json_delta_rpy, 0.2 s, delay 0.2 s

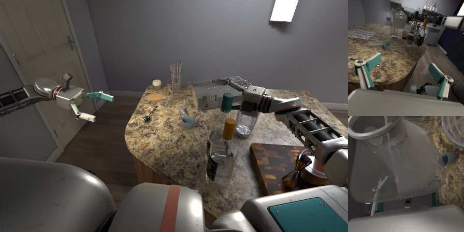R 671 -387 238, 50 86 -9, 3 -12 -99, 100. L 585 74 182, -5 -96 -26, -100 5 0, 143. Camera 7 -291 590, 80 10 -59, 12 -99 0

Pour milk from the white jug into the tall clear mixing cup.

{"right": {"grip": 0.62}}
